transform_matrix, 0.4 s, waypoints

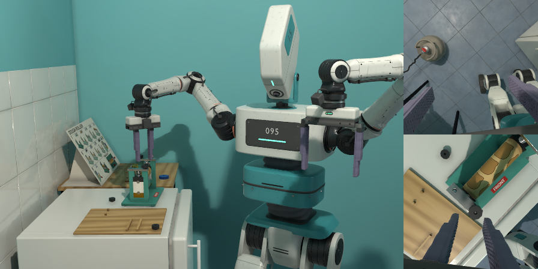R 214 -517 203, 0 -1 -100, -90 43 0, 42. L 353 263 299, 0 0 -100, 0 -100 0, 128. Base. Camera 1494 613 607, -82 -55 -18, -55 83 -1
right matrix: -0.425 -0.905 -0.004 0.214 -0.905 0.425 -0.009 -0.517 0.010 -0.001 -1.000 0.203; gripper: 0.042
left matrix: 1.000 -0.002 0.002 0.353 -0.002 -1.000 0.001 0.263 0.002 -0.001 -1.000 0.299; gripper: 0.128
base: 0.000 0.000 0.000

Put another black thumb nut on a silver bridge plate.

right matrix: 0.122 -0.993 0.004 0.291 -0.993 -0.122 -0.001 -0.437 0.001 -0.004 -1.000 0.190
left matrix: 1.000 -0.001 0.001 0.353 -0.001 -1.000 0.000 0.263 0.001 0.000 -1.000 0.298
